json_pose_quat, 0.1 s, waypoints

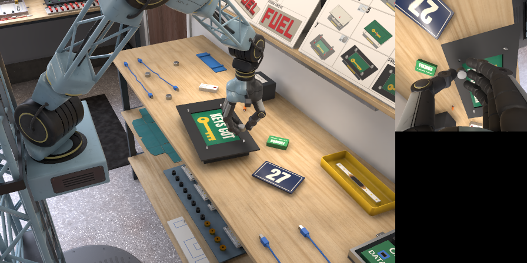R 634 -26 112, 0 1 -100, -92 39 0, 22, tips 0 -22 175, 30 19 177, 0 23 179, -30 18 177. Camera 98 -1019 869, 29 77 -57, 93 -37 -2
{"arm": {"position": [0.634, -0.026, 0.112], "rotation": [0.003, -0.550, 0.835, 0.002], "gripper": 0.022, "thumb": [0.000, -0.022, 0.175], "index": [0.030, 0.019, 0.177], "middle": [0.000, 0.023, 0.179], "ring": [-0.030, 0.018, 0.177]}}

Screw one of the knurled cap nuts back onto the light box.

{"arm": {"position": [0.634, -0.037, 0.111], "rotation": [0.003, -0.560, 0.828, 0.002], "gripper": 0.007, "thumb": [0.000, -0.018, 0.174], "index": [0.030, 0.020, 0.177], "middle": [0.000, 0.017, 0.177]}}
